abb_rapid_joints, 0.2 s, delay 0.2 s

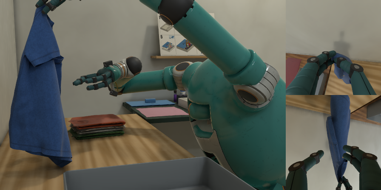R joints 91 60 -41 136 26 -71 -25, 557 -28 247, 85 49 -20, -50 87 1, 48, tips 0 -33 145, 12 32 147, -12 32 147. L joints 157 36 -81 55 -115 100 -48, 672 86 471, 74 35 -57, 17 -93 -34, 0, tips 0 6 146, 12 -1 147, -12 -4 148. Torso joints 351. Base. Camera 686 1007 357, -30 -94 -14, -95 30 0
T_ROB_R: MoveAbsJ [90.5,59.8,-41.0,136.3,25.8,-70.6,-25.2], vmax, fine, tool0;
T_ROB_R: g_MoveTo 48.5;
T_ROB_R: Set_thumb [0.0,-33.2,145.5];
T_ROB_R: Set_index [11.5,32.3,146.6];
T_ROB_R: Set_middle [-11.5,32.3,146.8];
T_ROB_L: MoveAbsJ [156.8,36.3,-80.7,54.8,-114.6,99.6,-48.0], vmax, fine, tool0;
T_ROB_L: g_MoveTo 0.0;
T_ROB_L: Set_thumb [0.0,6.1,146.2];
T_ROB_L: Set_index [11.5,-1.2,146.9];
T_ROB_L: Set_middle [-11.5,-4.2,147.9];
Set_torso [350.9];
Set_base [0.0,0.0,0.0];

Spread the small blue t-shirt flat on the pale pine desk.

T_ROB_R: g_MoveTo 48.1;
T_ROB_R: Set_thumb [0.0,-33.0,145.5];
T_ROB_R: Set_index [11.5,32.9,146.7];
T_ROB_R: Set_middle [-11.5,32.0,146.7];
T_ROB_L: Set_thumb [0.0,-28.1,122.4];
T_ROB_L: Set_index [11.5,25.3,130.3];
T_ROB_L: Set_middle [-11.5,25.3,130.6];
